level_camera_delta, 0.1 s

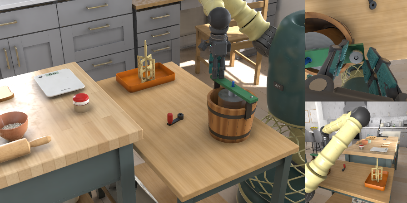R 247 774 1563, 1 100 0, -10 0 100, 42. Camera 1010, -1 50 86, 100 2 0

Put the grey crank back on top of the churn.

R499484500500500500500
